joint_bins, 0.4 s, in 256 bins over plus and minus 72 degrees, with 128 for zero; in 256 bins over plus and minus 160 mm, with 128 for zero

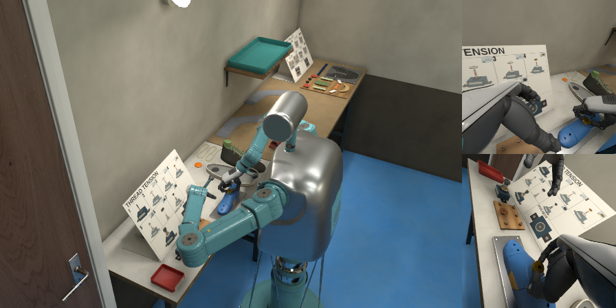R joints 76 46 -98 139 28 -71 71, 362 -94 78, -1 0 -100, 85 52 0, 11, tips 17 29 106, 18 65 108, 6 45 63. L joints 80 62 -84 132 64 -41 85, 404 80 187, -24 -67 -70, -97 18 16, 85, tips 15 3 125, 21 -96 125, 4 -96 126. Torso joints 295. Base. Camera -251 1302 1405, 32 -74 -59, -91 -41 2

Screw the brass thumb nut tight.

119 111 133 127 123 85 167 0 128 128 128 128 128 128 128 128 128 128 128 128 128 128 128 128 226 128 128 128 128 128 128 128 128 128 128 128 128 128
